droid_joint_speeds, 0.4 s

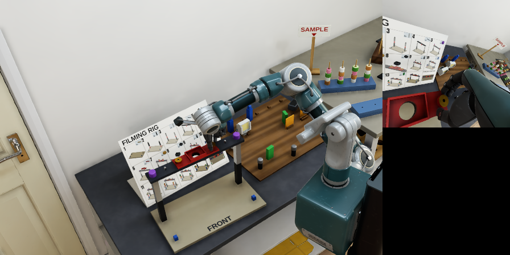R joints 134 4 -113 85 107 -102 126, 510 39 1055, 0 1 -100, 52 -86 -1, 30, tips 15 24 124, 24 68 125, 6 70 126, -10 43 59, -21 40 54. Torso joints 559. Base. Camera -286 852 2085, 57 -52 -64, -73 -67 -11

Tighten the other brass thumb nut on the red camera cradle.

[-0.15, 0.68, 0.33, 0.66, -0.60, 0.83, -1.56, 0.66, 0.000, 0.000, 0.000, 0.000, 0.003, 0.000, 0.000, 0.000, 0.000, 0.000, -0.005, 0.010, 0.000, 0.000, 0.003, 0.000, 0.000, 0.000, 0.000]
